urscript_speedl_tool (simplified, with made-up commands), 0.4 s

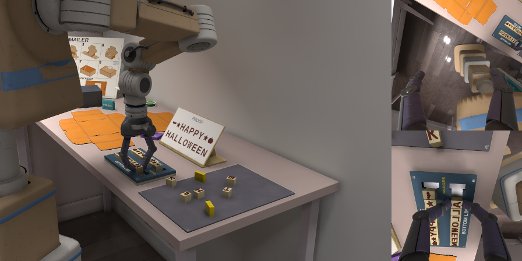R -156 488 1129, 0 100 0, -81 0 -58, 16, tips 0 -17 145, 0 16 146. L -519 147 1274, 0 100 0, 90 0 -44, 126, tips 0 75 146, 0 -74 147. Base. Camera 515, 0 32 95, 100 -1 0

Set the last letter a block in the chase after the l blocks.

right: speedl(in_tool([-0.002, 0.001, -0.016, 0.00, 0.00, 0.00]), a=5)
right: rq_move(203)
right: set_thumb([0.000, -0.047, 0.014])
right: set_index([0.000, 0.060, 0.021])
left: speedl(in_tool([0.000, 0.000, 0.000, 0.00, 0.00, 0.00]), a=5)
left: rq_move(0)
left: set_thumb([0.000, 0.000, 0.000])
left: set_index([0.000, 0.000, 0.000])
set_base([0.000, 0.000, 0.000])
